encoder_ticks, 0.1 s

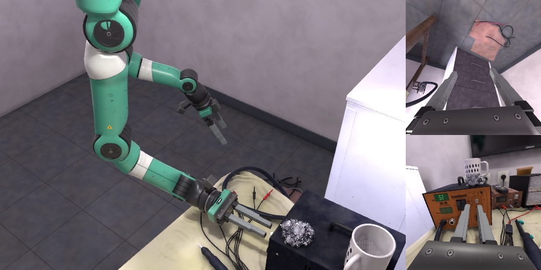R joints -4 -13 65 52 52 154, 327 -326 810, 83 -56 0, -55 -81 -21, 17. L joints 0 -24 97 0 -44 0, 237 199 681, 48 0 -88, 0 100 0, 80. Torso joints 289. Base. Camera 201 -1024 1668, -2 77 -63, 100 2 -1
2001,1895,2791,2637,2637,3799,17,2048,1772,3156,2048,1543,2048,80,289,0,0,2048

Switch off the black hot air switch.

1964,1945,2708,2653,2681,3720,3,2047,1771,3156,2048,1543,2048,80,289,0,0,2048
